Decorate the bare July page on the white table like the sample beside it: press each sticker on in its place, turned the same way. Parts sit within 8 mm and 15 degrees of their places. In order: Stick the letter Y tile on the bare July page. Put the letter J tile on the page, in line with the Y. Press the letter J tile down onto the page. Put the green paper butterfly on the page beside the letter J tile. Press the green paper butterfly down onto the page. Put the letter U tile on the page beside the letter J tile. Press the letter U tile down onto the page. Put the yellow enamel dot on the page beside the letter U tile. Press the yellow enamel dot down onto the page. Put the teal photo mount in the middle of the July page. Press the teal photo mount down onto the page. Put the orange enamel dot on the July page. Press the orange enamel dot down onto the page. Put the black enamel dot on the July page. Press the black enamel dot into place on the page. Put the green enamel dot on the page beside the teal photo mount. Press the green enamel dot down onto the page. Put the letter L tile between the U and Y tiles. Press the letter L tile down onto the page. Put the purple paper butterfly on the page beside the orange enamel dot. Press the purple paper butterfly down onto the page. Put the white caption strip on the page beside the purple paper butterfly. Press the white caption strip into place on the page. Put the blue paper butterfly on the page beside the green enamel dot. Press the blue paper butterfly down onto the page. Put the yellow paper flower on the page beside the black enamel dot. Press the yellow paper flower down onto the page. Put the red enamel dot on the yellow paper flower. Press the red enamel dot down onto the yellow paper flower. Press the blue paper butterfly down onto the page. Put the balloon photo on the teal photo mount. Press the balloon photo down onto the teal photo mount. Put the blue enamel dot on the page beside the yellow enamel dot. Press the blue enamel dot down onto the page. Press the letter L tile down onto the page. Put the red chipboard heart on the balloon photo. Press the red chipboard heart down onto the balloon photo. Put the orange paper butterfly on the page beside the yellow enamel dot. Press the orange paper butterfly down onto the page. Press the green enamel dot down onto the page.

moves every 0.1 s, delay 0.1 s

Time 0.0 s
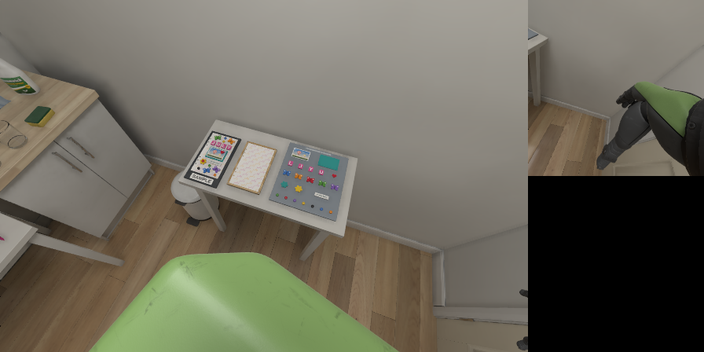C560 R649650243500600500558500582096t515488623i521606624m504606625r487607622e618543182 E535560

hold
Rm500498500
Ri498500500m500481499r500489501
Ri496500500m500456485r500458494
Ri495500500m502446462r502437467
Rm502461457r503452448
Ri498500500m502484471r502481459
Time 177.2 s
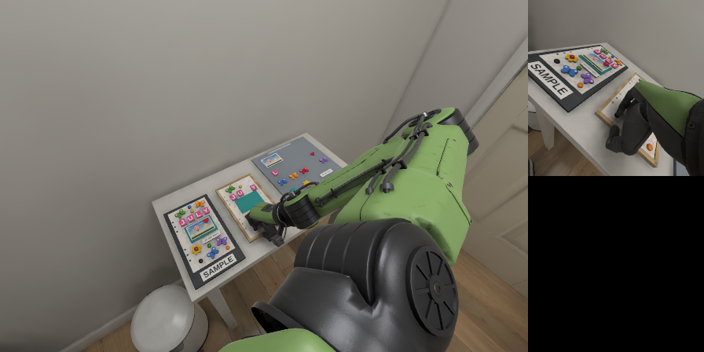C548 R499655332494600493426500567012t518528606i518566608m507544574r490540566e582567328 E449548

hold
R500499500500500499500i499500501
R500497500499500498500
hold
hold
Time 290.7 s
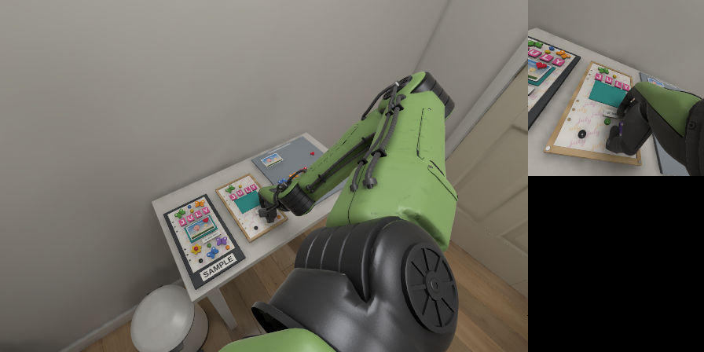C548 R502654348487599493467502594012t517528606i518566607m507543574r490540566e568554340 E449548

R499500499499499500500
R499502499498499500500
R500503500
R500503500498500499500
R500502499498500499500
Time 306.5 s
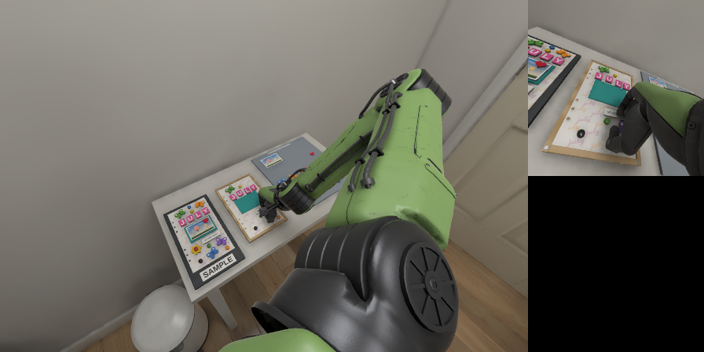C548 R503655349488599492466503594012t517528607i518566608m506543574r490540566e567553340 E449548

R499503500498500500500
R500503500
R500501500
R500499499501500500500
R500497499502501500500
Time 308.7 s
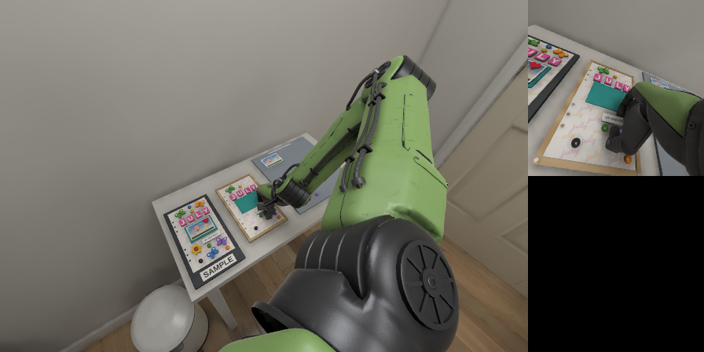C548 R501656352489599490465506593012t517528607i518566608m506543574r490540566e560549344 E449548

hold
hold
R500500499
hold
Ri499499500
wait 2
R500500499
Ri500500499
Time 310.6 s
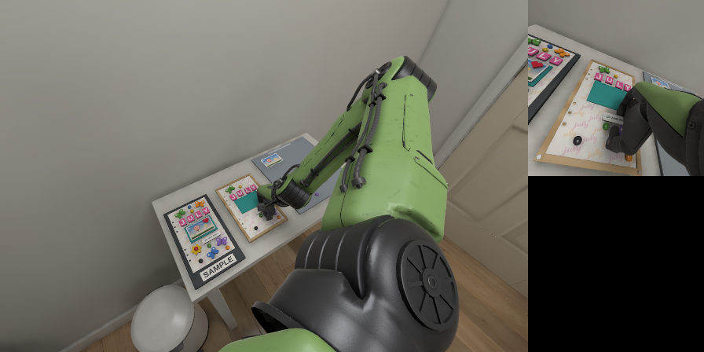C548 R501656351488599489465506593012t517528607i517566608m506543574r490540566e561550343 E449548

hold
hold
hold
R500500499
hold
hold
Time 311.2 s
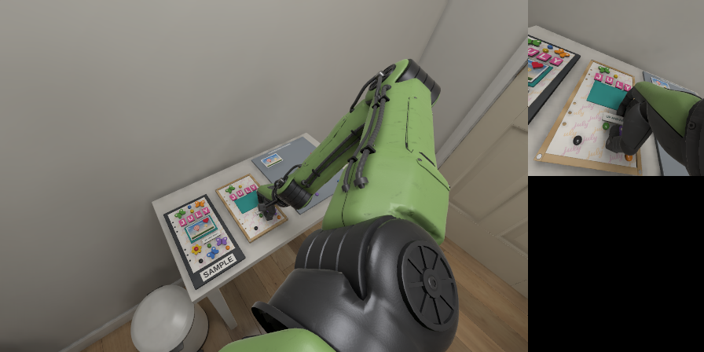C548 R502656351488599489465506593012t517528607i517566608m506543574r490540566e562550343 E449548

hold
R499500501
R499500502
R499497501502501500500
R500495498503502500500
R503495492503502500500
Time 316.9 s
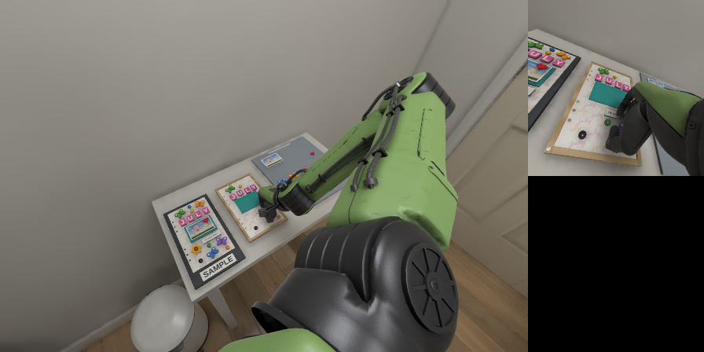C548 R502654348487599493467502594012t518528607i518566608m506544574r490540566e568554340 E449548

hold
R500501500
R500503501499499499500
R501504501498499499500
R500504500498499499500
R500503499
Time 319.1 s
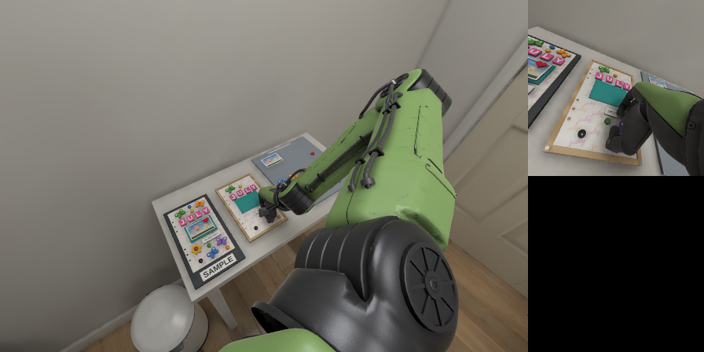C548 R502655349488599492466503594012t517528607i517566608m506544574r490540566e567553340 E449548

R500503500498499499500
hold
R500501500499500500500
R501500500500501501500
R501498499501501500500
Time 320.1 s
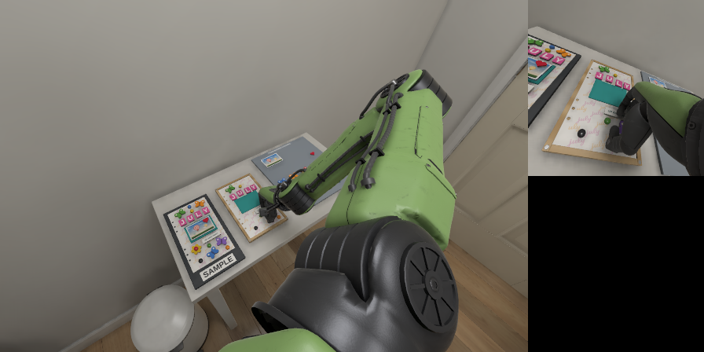C548 R503655349488599491466504594012t517528607i518566608m506544574r490540566e565552341 E449548

R500502500499500500500
R500499500501501501500
R500497499502501501500
R500497500502501500500
R499498501
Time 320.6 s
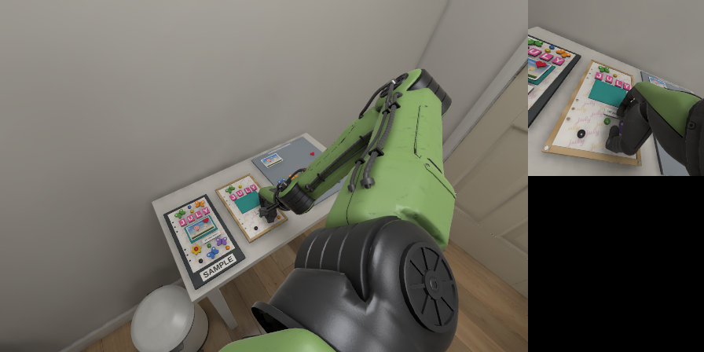C548 R503655349487599492466503594012t517528607i517566608m506544574r490540566e567553340 E449548

R496499508
R494500514500499500500
R495502510499499500500
R498504503498499500500
R500504500498500499500
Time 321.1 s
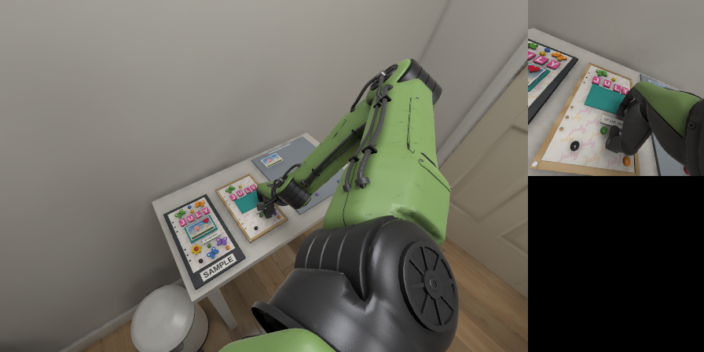C548 R501655353488599491465504594012t517528607i517566608m506544574r490540566e561549343 E449548

R501503499
R501501498499500500500
hold
R501500498499499500500
hold
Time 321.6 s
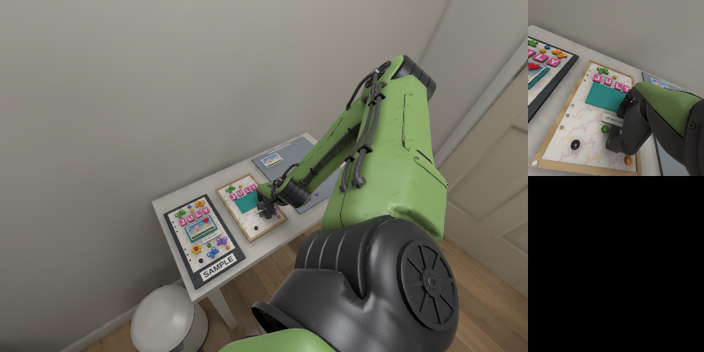C548 R501656352488599490465505594012t517528607i517566608m506544574r490540566e560549344 E449548

hold
hold
hold
R500501499
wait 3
R501500498
hold
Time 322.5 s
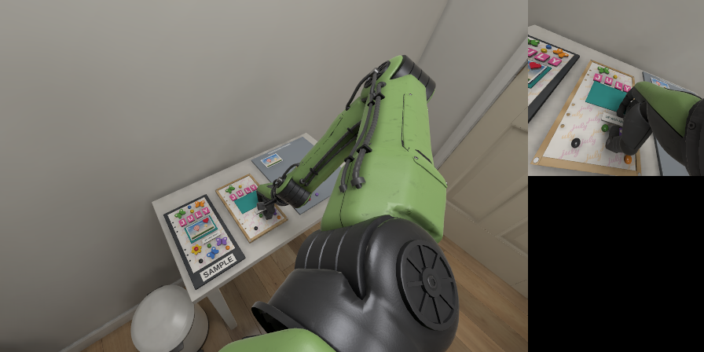C548 R501656352488599489465506593012t517528607i517566608m506544574r490540566e560549344 E449548

hold
hold
hold
hold
R500500500
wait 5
R500500499
hold
hold
hold
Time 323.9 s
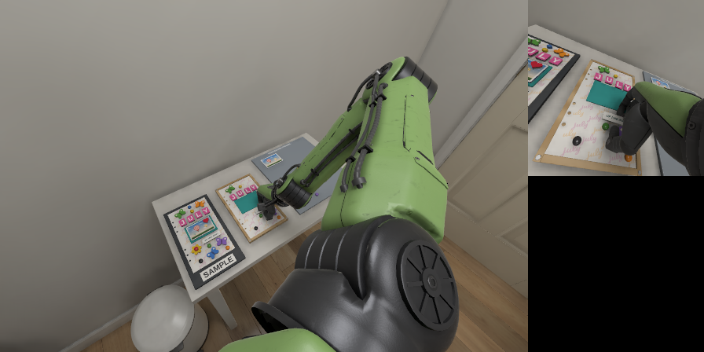C548 R502656351488599489465506593012t517528607i517566608m506544574r490540566e560549344 E449548

hold
R500500499
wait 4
R500500501
R500499501501500500500
R499497501502501501500
R500495499503502501500
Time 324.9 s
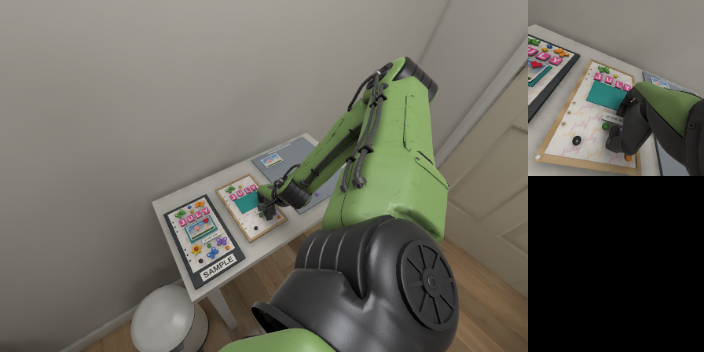C548 R502656352488599490465505593012t517528607i517566608m506544574r490540566e562550343 E449548

R503495493503502501500
R504497487502502500500
R504499490501501500500
R501501497500499500500
hold
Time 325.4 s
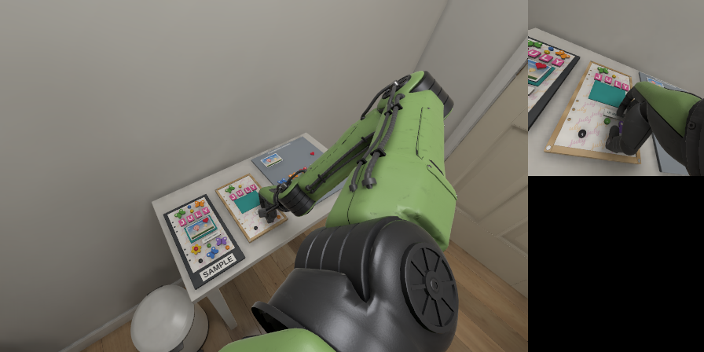C548 R503654348487599494468502595012t517528607i517566608m506544574r490540566e568554339 E449548

hold
hold
hold
hold
R497500504502494499500t500501500i500499500
R494500508503487497500t500503499i500497499m500500499r500500499
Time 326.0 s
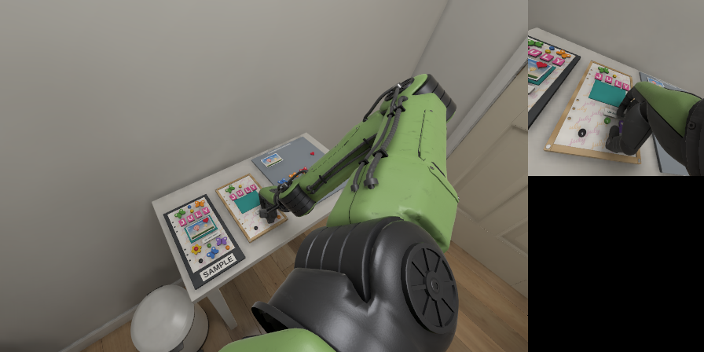C548 R502654349488599494464501593012t518528607i517566608m506544574r490540566e570555339 E449548

R493499510504485497500t500500499i500499500m500500501r500500501
R493500509504486498500t500501500m500500501r500500501
R496503506500490500500
R500506502497494502500t500500501
R500505500497497503500r500500499
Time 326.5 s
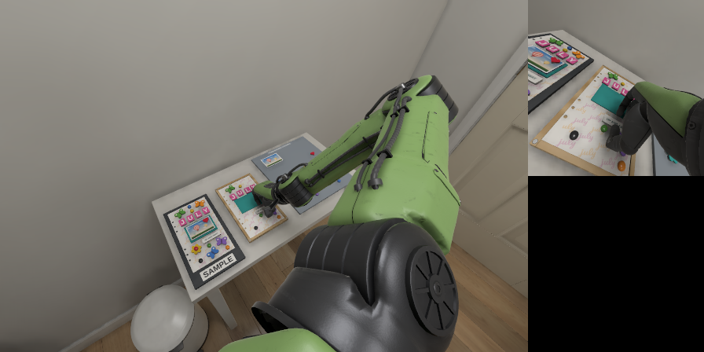C548 R500656353491599494444500583010t517530607i517565608m506543575r490540567e570555338 E449548

R500503500498499502500
hold
hold
Rt500504500i500496501
Rt500505500
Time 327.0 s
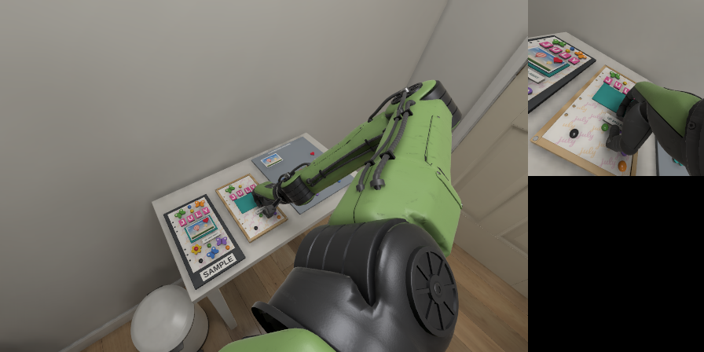C548 R500656353490599492444500583009t518529607i518564607m506543575r490540566e571556337 E449548

Ri501496501
Ri501495500
hold
Rt500498499i500499499
Rt500501498i500497498m500500498r500500499
R501501499m500500497r500500497
Rt500502499i500496499m500500497
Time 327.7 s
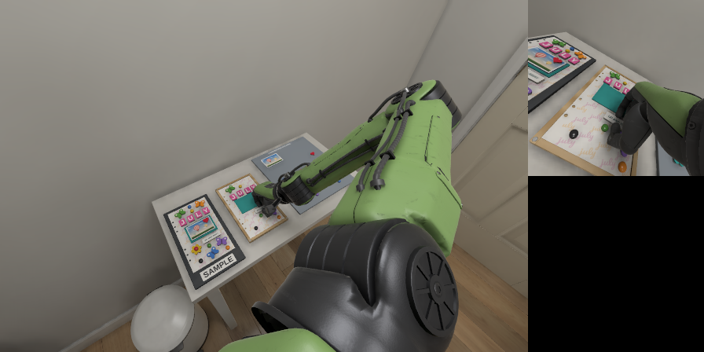C548 R500656353490599492443501582003t518534606i518560607m506544573r490540565e571556337 E449548

R501501499500500500500i501495499m500500497r500500497
R501500499t501503499m500500497r500501498
R501497499502502498500i501494498m500500497r500501498
R501494498504503497500t500504498m500500497r500501498
R499495499t500507497i501493497m500500497r500501497
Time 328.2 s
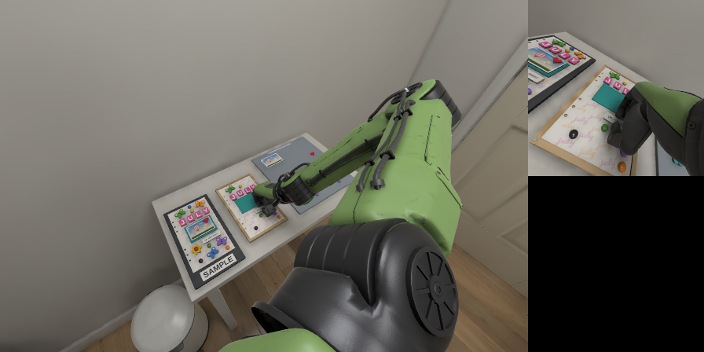C548 R500656353491599494445500583003t518533606i518559608m507544568r490541561e571556338 E449548

R498499500499500500500i501493497
R499502501498499501500t501509496i502492496m500501498r500501498
R499502501499499501500t500507497i501494497
R500501500t500502499i500498499m500500501r500500501
Rt500499500i499501500
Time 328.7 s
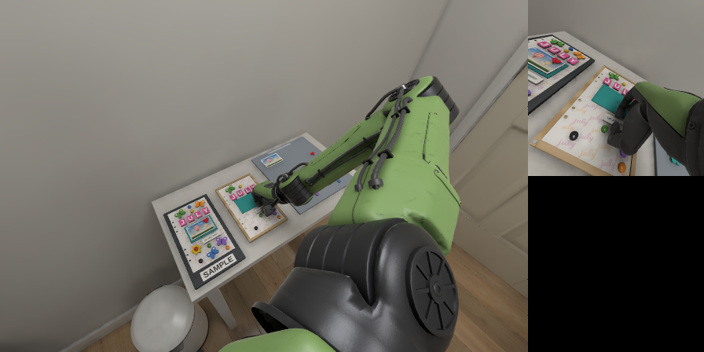C548 R500655353491599494445500583003t517533607i519559608m507545565r490543558e570555338 E449548

Rt500497501i499502500
Rt500496501i499504500
Rt500498500i499504500m500499503r500499503
Rt500499499i500503500m500499505r500498504
Rm500500505r500499505
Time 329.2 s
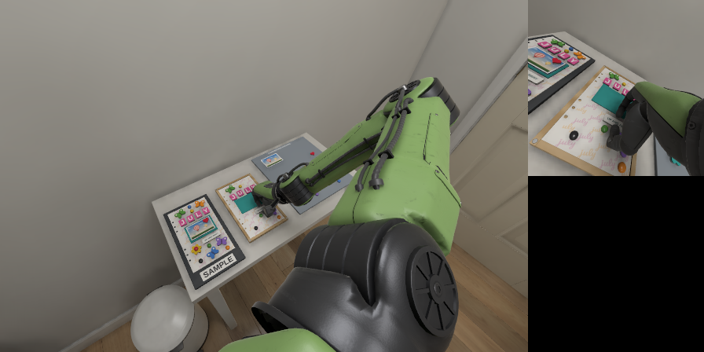C548 R500655353491599494444500583008t517530607i518563608m507543568r490541561e570555338 E449548

Rm500501504r500499504
R499499500
R500497499501502499500t500498500i500502500m500500502
R502497495501508500500
R505497492499513501500
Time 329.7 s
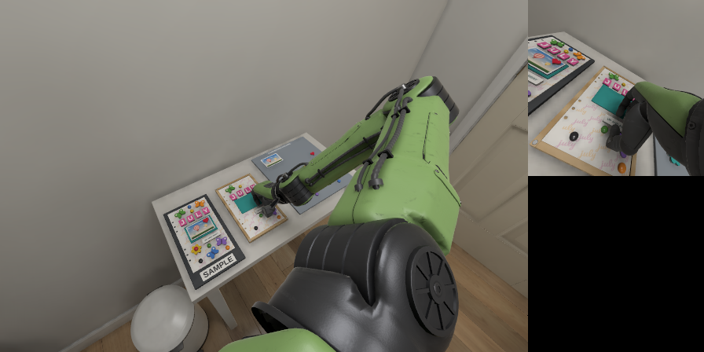C548 R500655352491599495447499585011t517529606i518565608m507544574r490540566e570555338 E449548

R507498490497515502500
R507499491497515502500
R504500495498509501500
R501501498
R500501500499500499500
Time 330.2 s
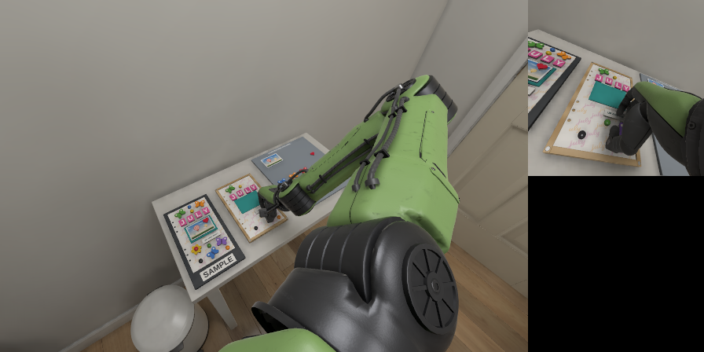C548 R502654349487599494466501594012t517528606i518566608m507543574r490540566e569555339 E449548

hold
R499500500
hold
hold
R500501500
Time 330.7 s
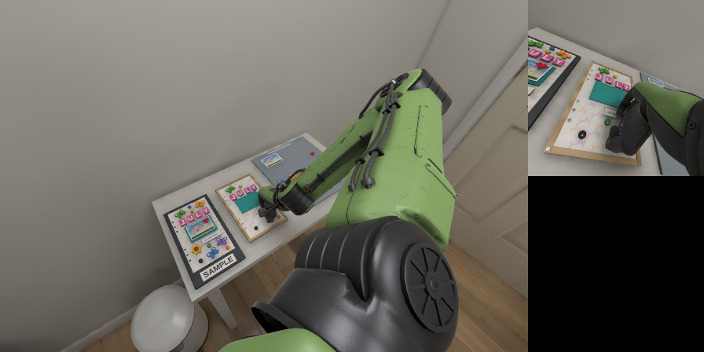C548 R502654349488599493466503594012t517528606i518566608m507543574r490540566e567553340 E449548

R501502500499500500500
R500504500498499500500
R500504500498499500500
R500503500
R500502499499500499500
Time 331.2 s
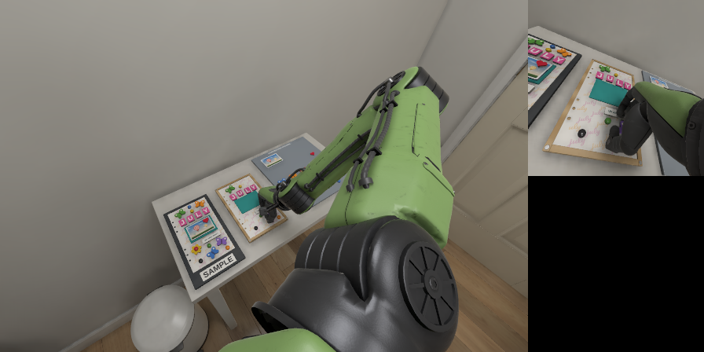C548 R502655349488599491466505594012t517528606i518565607m507543574r490540566e565552341 E449548

Ri499501501
hold
Ri499501502
R501499499500500500500
R501498499501500501500i499501503
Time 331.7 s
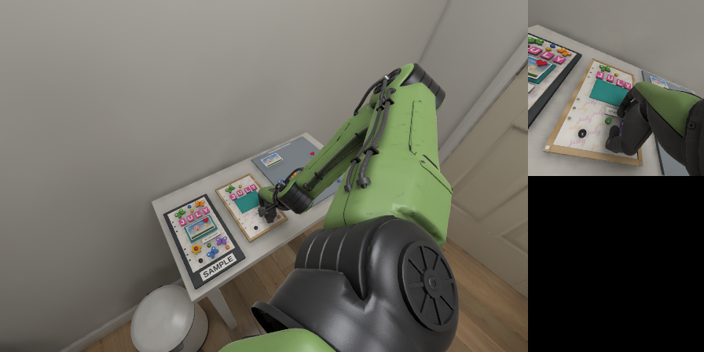C548 R502655349488599491466505594012t517528606i518566607m507543574r490540566e564551342 E449548

R501498500i499501502
hold
R500501500499500499500
R499503500498500499500
hold
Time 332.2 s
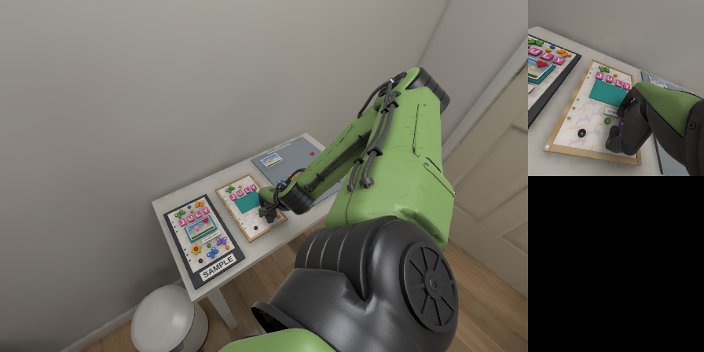C548 R502655349488599491466504594012t517528606i517566608m507543574r490540566e566553341 E449548

hold
R501500499500500500500i499501501
R500499500501500500500
R500499500
hold
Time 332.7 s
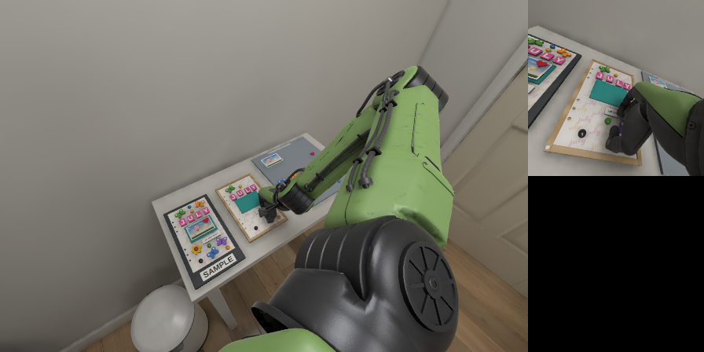C548 R502655349488599492466504594012t517528606i517567608m507543574r490540566e565552341 E449548

R500501500499500500500
R500503500
R500503500499500500500
hold
R501500499500500500500i500500501
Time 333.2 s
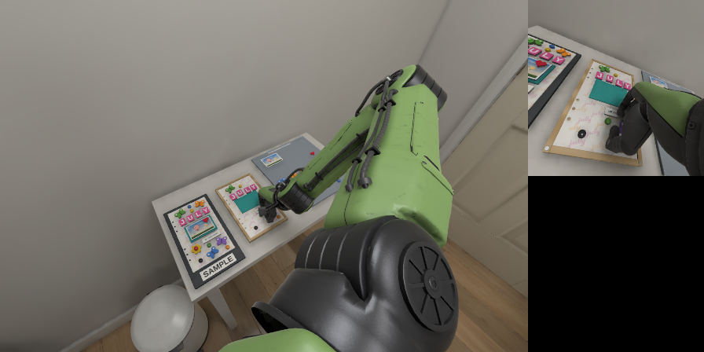C548 R502655349488599491466504594012t517528606i517566607m507543574r490540566e565552342 E449548

R501498499501500500500
hold
hold
R500502500499500500500
R499503500498499500500
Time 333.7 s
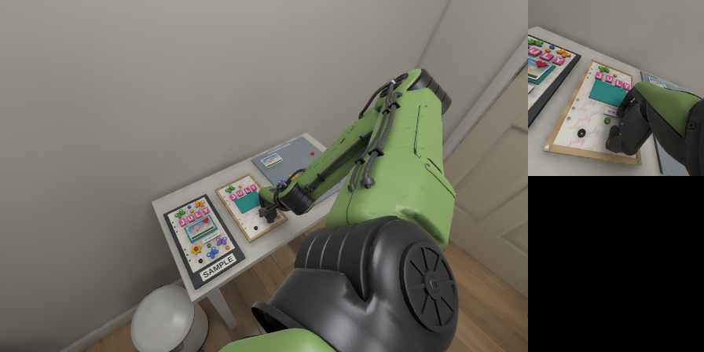C548 R503655349488599492466504594012t517528606i517566608m507543574r490540566e566553340 E449548

hold
hold
R501499500501501500500
R501497500502501500500
R500497500502501500500i500501501
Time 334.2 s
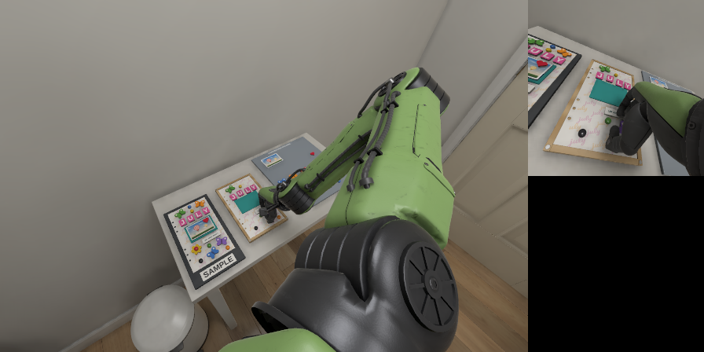C548 R503655349488599492466504594012t517528606i518566608m507543574r490540566e566552341 E449548

R499497501
R496498508
R494500514500499500500i500500499
R495502511499499500500
R499504503498499500500
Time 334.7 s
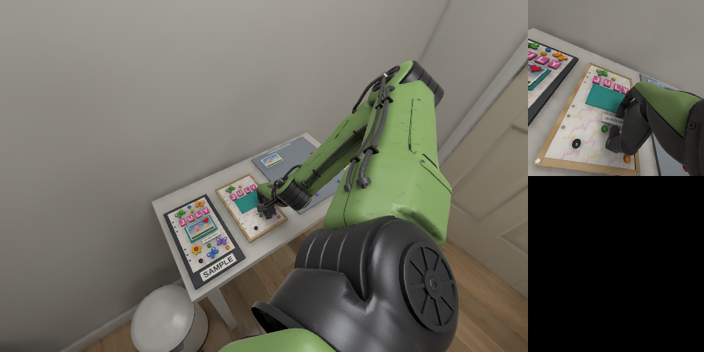C548 R501654352488599493466503594012t517528606i518566608m507543574r490540566e563550342 E449548

R501504499498499500500
R501502499499500499500
R500501498
R499501497499500500500
R500500498
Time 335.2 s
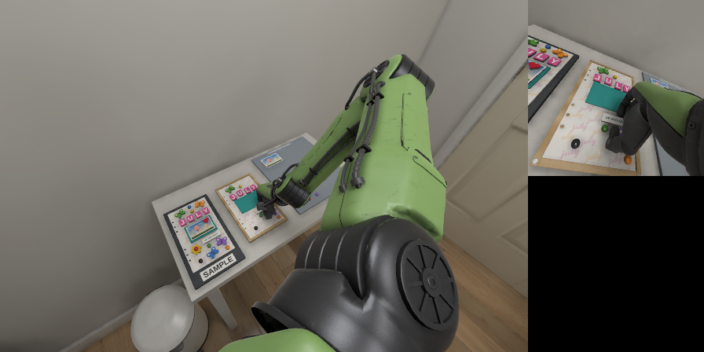C548 R501656352489599490465506594012t517528606i518566607m507543574r490540566e559549344 E449548

hold
hold
hold
hold
hold
hold
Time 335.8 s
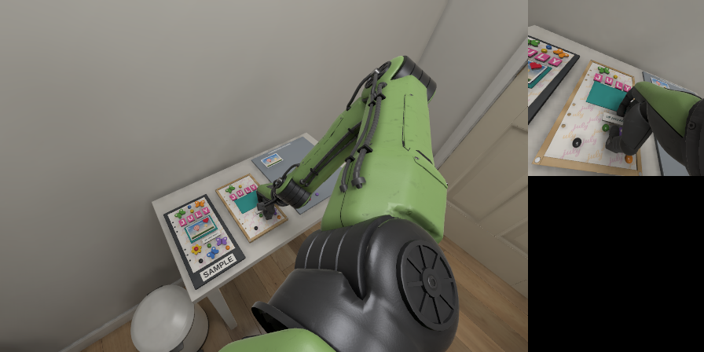C548 R501656352488599490465506594012t517528606i518566607m507543574r490540566e560549344 E449548

hold
R500500499
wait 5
R500500499
hold
hold
hold
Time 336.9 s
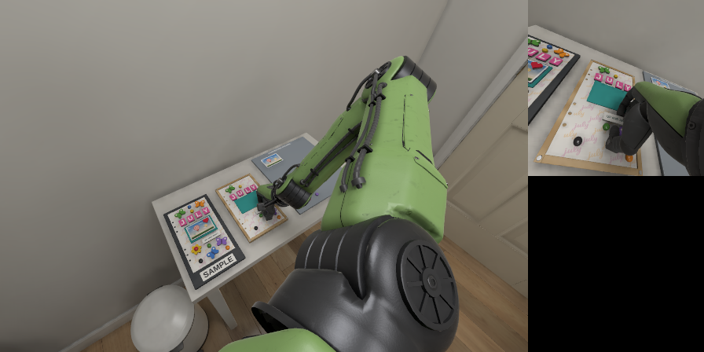C548 R501656351488599489465506594012t517528606i518566607m507543574r490540566e560549344 E449548

hold
R501500499
hold
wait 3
R499499501
R499499502
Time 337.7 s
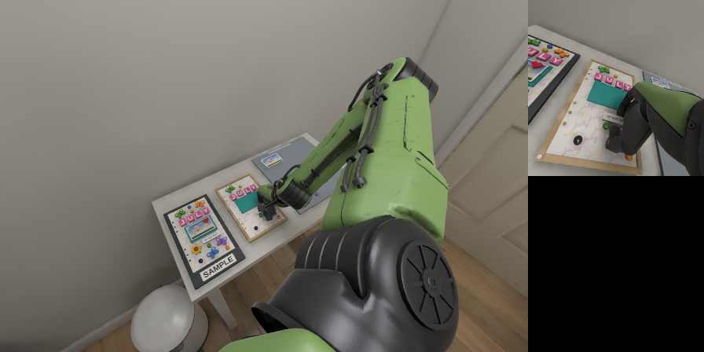C548 R501656351488599490465506594012t517528606i518566607m507543574r490540566e560549344 E449548

R499497501502500501500
R500494499503501501500
R504495492503502500500
R506498487502502500500
R504500490
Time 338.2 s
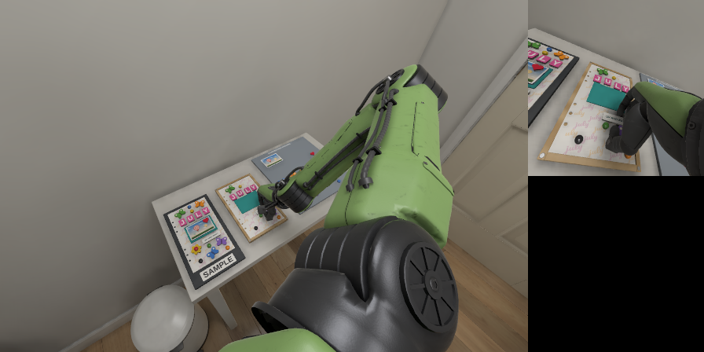C548 R503654349487599494467502594012t517528606i518566607m507543574r490540566e568554340 E449548

R501501496500500500500
R500501500
hold
hold
hold
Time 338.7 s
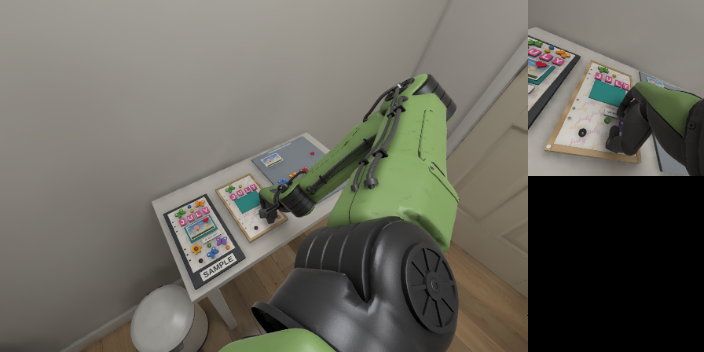C548 R503654348488599494467502595012t517528606i518566607m507543574r490540566e569554339 E449548

R497499504501493499500t500501500i500499500
R494499509503487497500t500504499i500497499m500500498r500500499
R493499511504485497500t500502500i500499500m499500500r500500501
R494500509504485497500t500504499i500497499m500500499r500500499
R496503506501490500500t500499500i500499500m500500501r500500501
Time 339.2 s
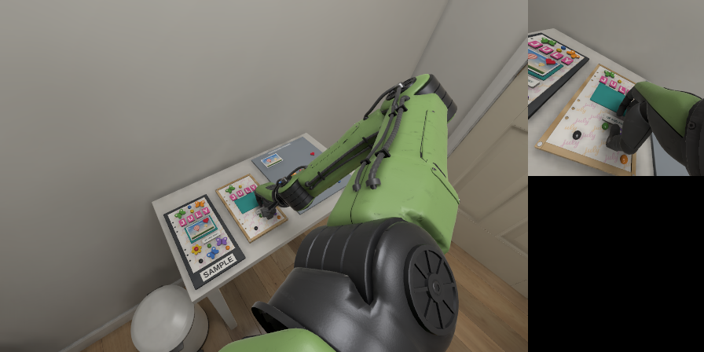C548 R501654352493600497448499586008t518531606i518564607m506543573r490540566e569554339 E449548

R499506502497495502500i500500501
R500506500497497503500t500498501
R500504500498499502500
R500502500499500501500
hold
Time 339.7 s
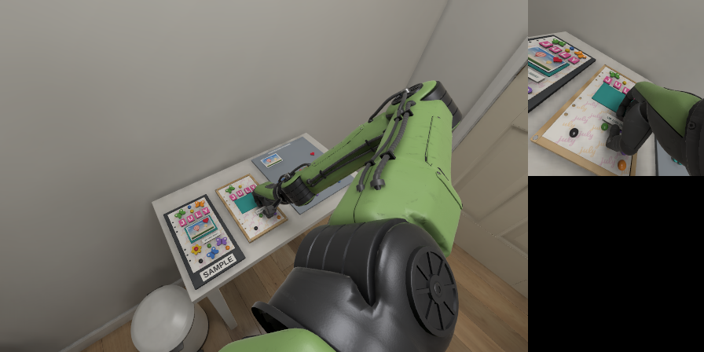C548 R500656353490599492444501583009t518530606i518564607m506543574r490540566e571556337 E449548

R500501500i500501501
Rt500505500i500496501
hold
hold
Rt500502500i501496500
R501501499i501496500
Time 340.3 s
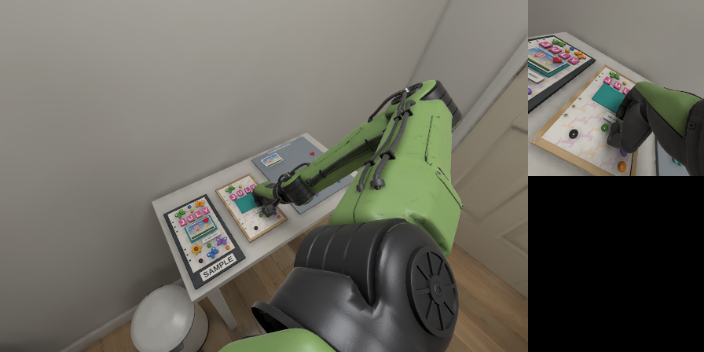C548 R500656353490599493444500583003t518534606i518561607m506543574r490540566e572556337 E449548

Rt500497500i500499500
Rt500501498i500497498m500500499r500500499
Rm500500497r500500497
R501499499501501499500
R500494499503502497500t501504499i501496499m500500497r500500497
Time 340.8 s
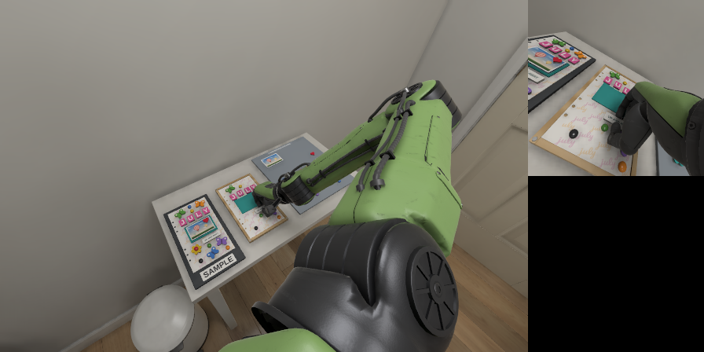C548 R500656353490599492444501583003t518534605i518560607m506543572r490540564e571556337 E449548

R499494499503502497500i501495499m500500497r500500497
R498497500501500500500t500506498i501494498m500500497r500500497
R499500501499499501500t500507497m500500497r500500497
R500502500498499501500t500508496i501493497m500500497r500501498
Rt500504498i500496498m500500499
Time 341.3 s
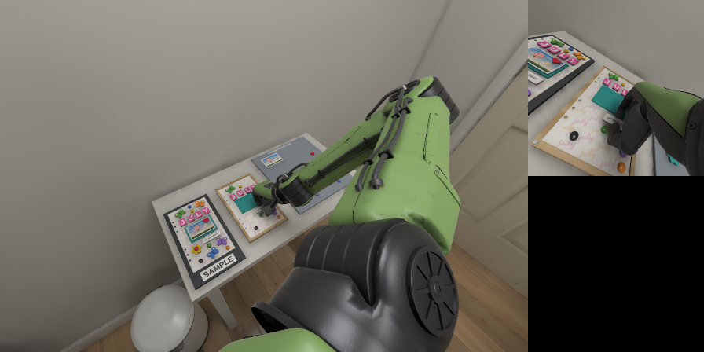C548 R500655353491599494445500583003t518534606i518559608m506543567r490540560e570555339 E449548

Rt501500500i500500499m500500502r500500502
Rt500498500i500502500r500499502
R500500500t500497500i500503500
Rt500497500i500504500m500500502r500500501
Rm500500503r500500503
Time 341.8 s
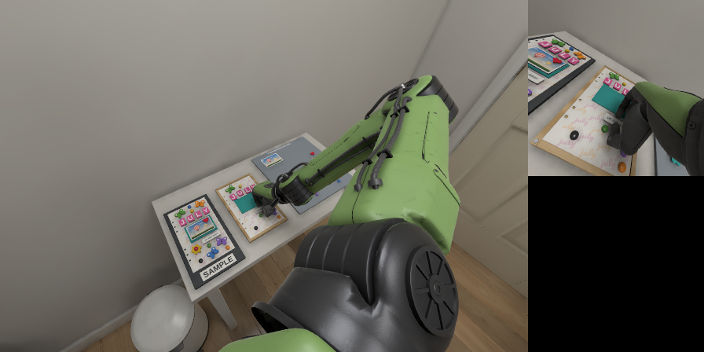C548 R500655353491599494444500583006t518531606i518562607m506543569r490540561e570555339 E449548

Rt500499500m500500504r500500504
Rm500500503
R500499500m500500502r500500502
R500498500501501499500m500500502
R501497497501505500500t499498500i499502500
